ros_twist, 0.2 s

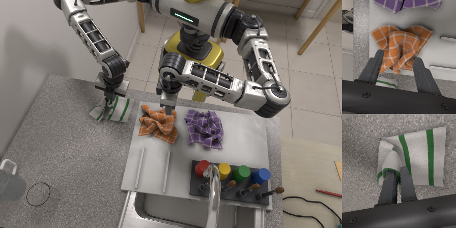R 442 -128 247, 8 -24 -97, -33 91 -25, 8. L 389 114 332, 0 0 -100, 94 34 0, 49. Base. Camera 730 299 1011, -41 -22 -89, -52 85 3

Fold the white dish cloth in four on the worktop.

right_twist: {linear: {x: 0.027, y: -0.068, z: 0.031}, angular: {x: 0.15, y: 0.06, z: 0.01}}
right_gripper: {position: 0.008}
left_twist: {linear: {x: 0.000, y: 0.000, z: 0.000}, angular: {x: 0.00, y: 0.00, z: 0.00}}
left_gripper: {position: 0.049}
cmd_vel: {linear: {x: 0.000, y: 0.000}, angular: {z: 0.00}}
